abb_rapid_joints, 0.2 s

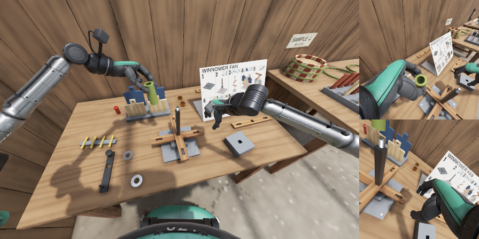R joints 56 57 -59 126 44 -72 51, 468 -128 170, -1 6 -100, 97 23 1, 52, tips 15 13 124, 23 80 126, 7 80 126, -10 41 65, -22 39 59. L joints 54 51 -35 103 87 -64 33, 536 128 293, -17 -62 -77, -96 26 0, 28, tips 15 -24 124, 24 -67 125, 5 -67 125, -10 -43 56, -22 -42 51. Torso joints 251. Base. Head 1 42. Camera 134 1 560, 66 1 -75, 2 -100 0
T_ROB_R: MoveAbsJ [56.2,56.8,-58.6,125.7,44.4,-71.6,51.3], vmax, fine, tool0;
T_ROB_R: g_MoveTo 52.4;
T_ROB_R: Set_thumb [14.9,12.7,124.5];
T_ROB_R: Set_index [23.5,79.7,125.6];
T_ROB_R: Set_middle [6.5,80.4,125.6];
T_ROB_R: Set_ring [-9.7,40.6,65.4];
T_ROB_R: Set_little [-21.5,39.4,59.2];
T_ROB_L: MoveAbsJ [54.2,51.5,-34.8,103.2,86.7,-64.0,32.8], vmax, fine, tool0;
T_ROB_L: g_MoveTo 27.7;
T_ROB_L: Set_thumb [15.1,-24.4,124.2];
T_ROB_L: Set_index [23.6,-66.6,125.5];
T_ROB_L: Set_middle [5.2,-67.4,125.0];
T_ROB_L: Set_ring [-9.7,-42.9,55.8];
T_ROB_L: Set_little [-22.0,-42.0,50.9];
Set_torso [250.8];
Set_base [0.0,0.0,0.0];
Set_head [0.9,42.2];

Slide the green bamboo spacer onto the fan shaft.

T_ROB_R: MoveAbsJ [56.2,56.8,-58.6,125.7,44.4,-71.5,51.3], vmax, fine, tool0;
T_ROB_R: Set_thumb [15.0,13.1,124.5];
T_ROB_R: Set_index [23.4,79.9,125.6];
T_ROB_R: Set_middle [6.5,79.6,125.6];
T_ROB_R: Set_ring [-9.7,40.6,65.0];
T_ROB_R: Set_little [-21.3,39.4,59.0];
T_ROB_L: MoveAbsJ [58.8,49.0,-36.2,108.5,83.0,-66.8,42.6], vmax, fine, tool0;
T_ROB_L: g_MoveTo 12.9;
T_ROB_L: Set_thumb [17.1,-49.4,116.1];
T_ROB_L: Set_index [21.6,-52.6,121.5];
T_ROB_L: Set_middle [6.2,-55.4,121.0];
T_ROB_L: Set_ring [-9.8,-43.1,55.7];
T_ROB_L: Set_little [-21.7,-42.0,50.9];
Set_base [-0.1,0.1,0.0];
